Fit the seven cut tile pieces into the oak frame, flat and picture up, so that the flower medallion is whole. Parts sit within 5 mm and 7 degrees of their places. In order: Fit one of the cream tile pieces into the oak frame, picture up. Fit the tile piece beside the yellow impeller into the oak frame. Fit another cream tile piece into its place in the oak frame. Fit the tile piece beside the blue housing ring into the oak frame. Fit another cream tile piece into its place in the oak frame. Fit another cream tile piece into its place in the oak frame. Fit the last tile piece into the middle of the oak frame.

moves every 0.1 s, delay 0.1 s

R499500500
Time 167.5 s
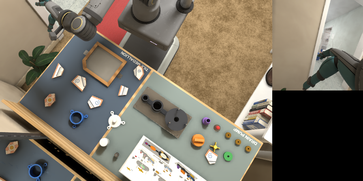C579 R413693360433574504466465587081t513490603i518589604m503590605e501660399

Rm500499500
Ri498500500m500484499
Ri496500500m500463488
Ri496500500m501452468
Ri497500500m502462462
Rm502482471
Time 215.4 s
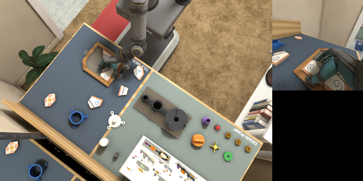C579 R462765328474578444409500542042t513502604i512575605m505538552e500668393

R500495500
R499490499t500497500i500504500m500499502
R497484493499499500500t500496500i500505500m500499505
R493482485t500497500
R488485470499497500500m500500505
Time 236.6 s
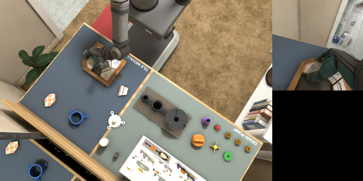C579 R442764341461585464433500574032t514508605i513569605m506537553e486670394

Rt500503500i500497500
R499500500500502500500t500499500i500501500
Rt500499500i500501500
Rt500498500i500502500
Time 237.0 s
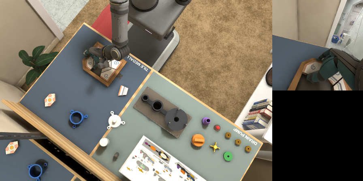C579 R442764341460585465434500576035t513507605i512570605m506537553e485671394

Rt500498500i500502500
Rt500497500i500503500
Rt500499500i500503500m500499503
Rm500500505
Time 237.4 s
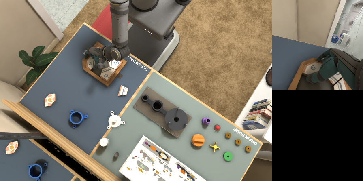C579 R442764341460585465435500576038t513505605i512572605m506537553e485671394

Rm500500506
Rt499500500m500500505
Rm500500505
hold
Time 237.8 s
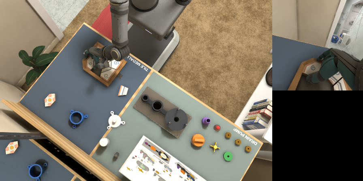C579 R442764341460585465435500576039t513504605i512574605m506537559e485671394

hold
R499493500
R501487499500499500500t500501500i500498500
R509481494499497500500t500503500i500496500
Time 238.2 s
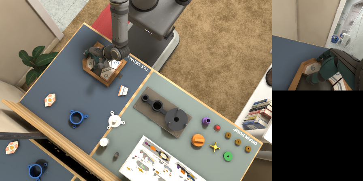C579 R442764341460585465435500576039t512504605i512574605m506537562e485671394

R520480486499493501500i500496500
R535484476498489502500t500503500i500497500
R547489468497485503500t500503500
R554496463496483503500t500499500i500499500
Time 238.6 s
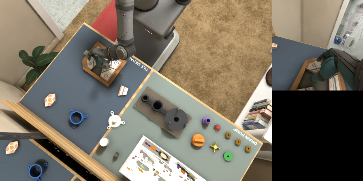C579 R448758337461584462430500571034t513507605i512570605m506537562e489668396

R556500462495482503500t500504500i500494500m500500499
R556503462495482503500t500499500i501500500m500500501
R554504463495483503500t500504500i500496500m500499500
R547504467496485502500t500501500i500502500m500500501
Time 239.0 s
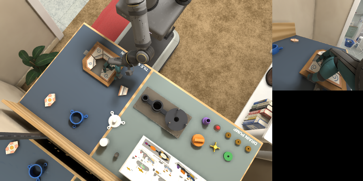C579 R467757324467580450417500556030t513509605i513567605m506537562e493669392

R538504473497487502500
R527503481497490501500
R518502488
R509500494499497500500i500501500
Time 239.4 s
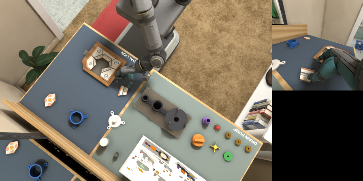C579 R482758313474577442409500541030t513510605i513568605m506537563e496673386

hold
hold
hold
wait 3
R498500501
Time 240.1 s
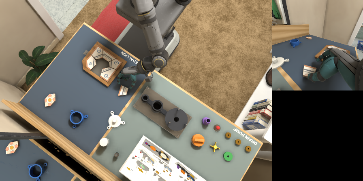C579 R484759312475577441408500539031t513510605i513569605m506537563e497673385

hold
hold
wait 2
R497503496
R495507491
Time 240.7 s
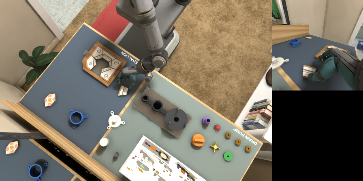C579 R484759312475577441408500539031t513510605i513569605m506537563e497673385

R494515487
R494521486
R495522490
R497517495
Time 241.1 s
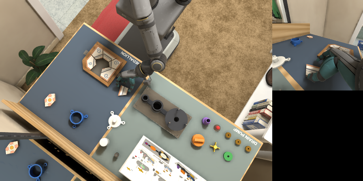C579 R482763309475577441408500539031t513510605i513569605m506537563e496677381

R499509499
hold
hold
Rt500502500i500497500
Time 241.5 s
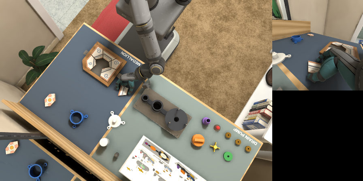C579 R482767307475577441408500539031t513510605i513569605m506537563e495680379

Rt500505500i500495500
hold
Rt500504500i500495500
Rt500504500i500494500
Rt500505500i500494500
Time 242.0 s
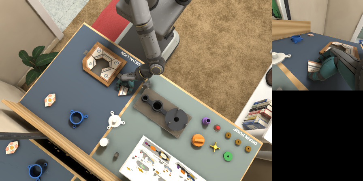C579 R482767307475577441408500539024t513514605i513564606m506537563e495680379

Rt500502500i500498500
Rt500506499i501495499m500500499
Rt500510498i501491498m500500497
Rt501511497i502489497
Rt501513497i501487497m500500497
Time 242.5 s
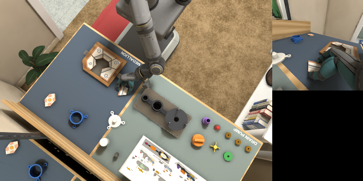C579 R482767307475577441408500539021t513516605i513562605m506537561e495679379

Rt501512498m500500497
Ri501488498
Rm500500497
hold
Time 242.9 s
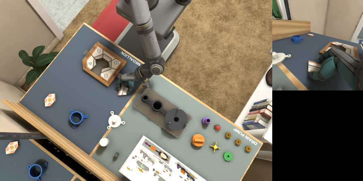C579 R482767307475577441408500539021t513516604i512561605m506537558e495680379

hold
R499494500m500500498
R498488501499499500500
R492481505500497499500
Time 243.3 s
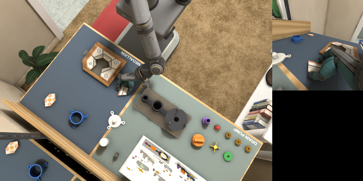C579 R482767307475577441408500539021t513516605i513561605m506537555e495679379

R486478510500494498500m500500498
R477481517502489496500
R471487521503485494500
R469494522505482491500
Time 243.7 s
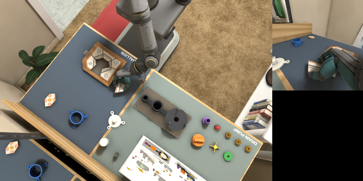C579 R477760311482578440405502531021t513516605i513561605m506537553e494673386

R471497521506481490500
R474498518507481489500
R476499516507480490500
R477499514506480491500
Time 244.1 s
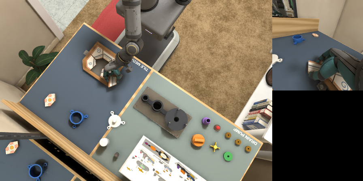C579 R469759317502582443401511513021t513516605i513561605m506537553e493666399

R479499514506479493500
R479499513504478495500
R480499513502477498500
R481500512499477500500
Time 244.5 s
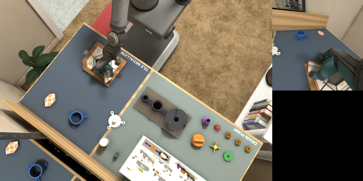C579 R462759323525585453403521486021t513516605i513561605m506537553e491663407

R482499512496477502500
R484500511494478504500
R485500511491479504500e497501501
R487501510490480504500e498501497
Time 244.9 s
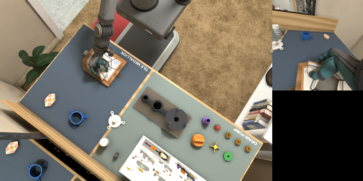C579 R456759327534583457410517460021t513516605i513561605m506537553e487663411

R487501510489480504500e493503497
R487501509488481503500
R487502509489482502500
R490503507491484501500
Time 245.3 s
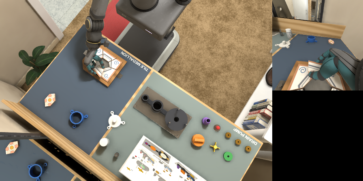C579 R453759330540580456420507441021t513516605i513561605m506537553e485664410

R491503506494486501500
R494504504496490500500
R496505502498494500500
hold
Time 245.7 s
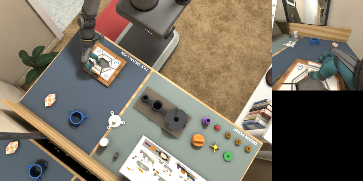C579 R450761332547577456432501427021t513516605i513561605m506537553e479667410

R499502500
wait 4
R501500500
hold
hold
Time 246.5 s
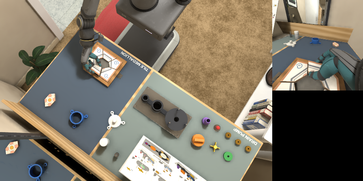C579 R449761332548576457433500426021t513516605i513561605m506537553e478667410

hold
hold
R499503499
R499505499
R499506499
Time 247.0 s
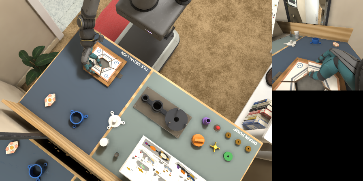C579 R450762332548576457433500426021t513516605i513561605m506537553e478668409

R500505500
R500504500
R500504500
R499503500
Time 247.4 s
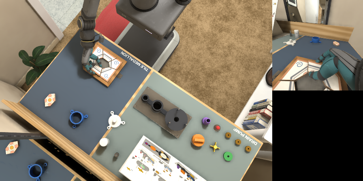C579 R450764332548576457433500426021t513516605i513561605m506537553e476668409

R499502500
R499501499500499500500
R499500499t501509498i501491498m500501500
Rt500503500i500497500m500501500
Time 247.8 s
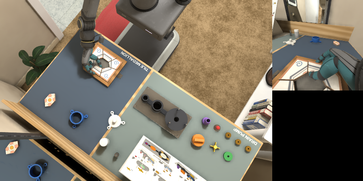C579 R449765332548576457433500426021t513516605i513561605m506537553e476669408

R499500500500499500500t500499500i500501500m500499500
Rt500499500i500502500m500499500
Rt500499500i500502500
Rt500498500i500503500
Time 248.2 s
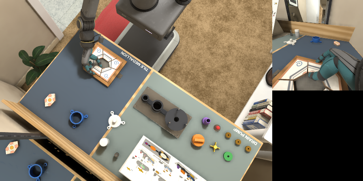C579 R449765332548576457434500425024t513514605i513562605m506537553e475669408

Rt500497500i500504500
Ri500505500
Rt500499500
Ri500503500
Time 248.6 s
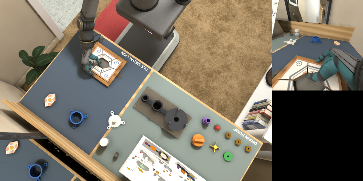C579 R449765332548576457434500425028t512511605i513566605m506537553e475669408

hold
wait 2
R499495500i499500500
R498489499t500496500i499504500m500500502
R492483494500502500500t500492500i500508500m500500505
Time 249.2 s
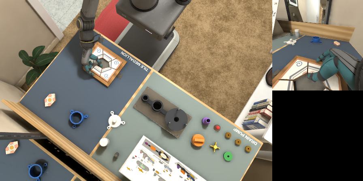C579 R449764332548576457434500425029t512511605i512568605m506537553e475669408

R483481488500504500500t500493500i500506500
R470483478500507500500m500500505
R460487471500510500500m500500505
R452491467500512500500
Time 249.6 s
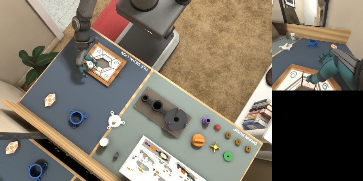C579 R443758327546577455430500429039t512504605i512574605m506536559e477668408

R449494466499514500500
R447496466499515500500
R446498467499516500500
R445500468500517501500
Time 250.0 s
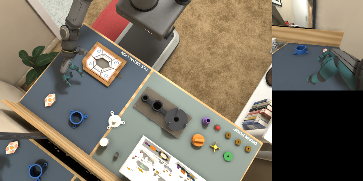C579 R428756317540576449421500439039t512504605i512574605m506536562e471674403

R444503470500518501500
R445504474500519501500
R448505479500519501500
R457504485500517501500
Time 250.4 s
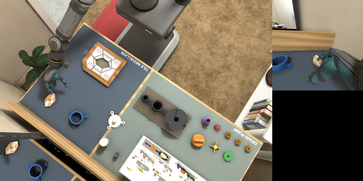C579 R408757306529576442410501455039t512504605i512574605m506537562e466683393

R467504490500515501500
R478503494500511500500
R486501497500507500500
R493500499500504500500
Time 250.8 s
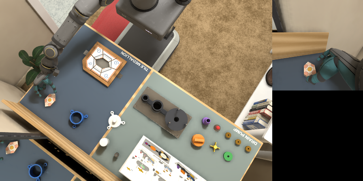C579 R395758302517577438404500473039t512504605i512574605m506537562e466691385

hold
R499500500
hold
hold
R501503495
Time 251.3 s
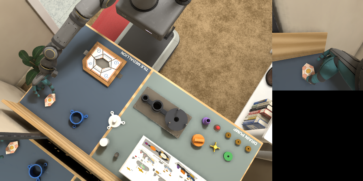C579 R394758302516577438403500476039t512504605i512574605m506537562e467692384

R503507491
R504516486
R504522485
R503522489
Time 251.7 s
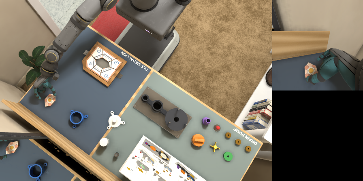C579 R395762298516577438403500476039t512504605i512574605m506537562e467694382

R502517494499500500500
R501509499
R500504500
hold
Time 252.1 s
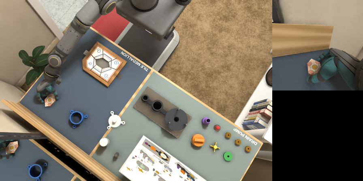C579 R395767296516576437403500476039t512504605i512574605m506537562e465699381

Rt500502500i500498500
Rt500504500i500496500
hold
Rt500504500i500496500
Rt500503500i500496500
Rt500503500i500495500
Rt500503500
Rt500501500i500499500
Rt501505500i501495500
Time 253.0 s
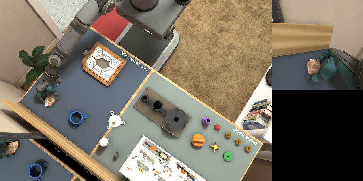C579 R395768296516576437403500476031t512509605i512568606m506537562e465699381

Rt501509499i501491499m500500497
Rt501511499i502489499
Rt500512498i501488498
Ri501488498m500500497
Rt501512499
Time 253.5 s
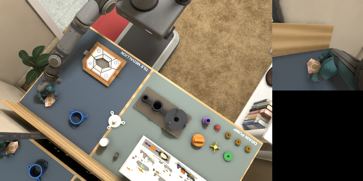C579 R395768296516576437403500476029t513510604i513567606m506537559e465699381

Rm500500497
hold
R500498500m500500497
R500494500
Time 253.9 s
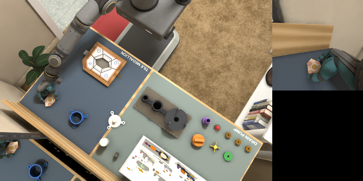C579 R395768296516576437403500476029t513510604i513566605m506537556e465699381

R501488501
R506483506500504500500
R512480512500509500500m500501499
R520482519500515500500
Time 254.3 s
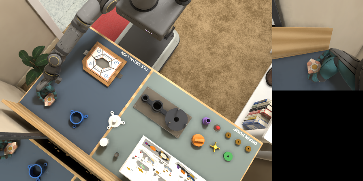C579 R396764297515576437403500478029t513510604i513566605m506537554e466697381

R526486525500519500500
R531491529501522500500
R533494531501523500500e526467514
R534497530501524500500
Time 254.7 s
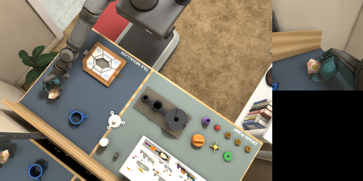C579 R404759305500576435400500500030t513510604i513566605m506538553e474684385

R533498530501524500500
R533499529501524500500
R534499529500524500500
R534500529500524500500
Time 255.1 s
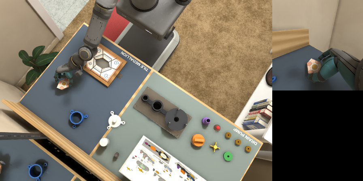C579 R415758315482576438404500528030t513510604i513566605m506538553e483675389

R534500528500524500500
R533501527501524499500
R533501526501524499500
R533501525501524499500
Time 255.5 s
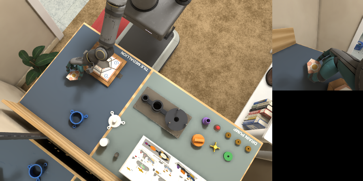C579 R426758325465576445415500553030t513510604i513566605m506538553e489671390

R533500524500524500500
R533500523500524500500
R533500522500524500500
R534500520501524499500
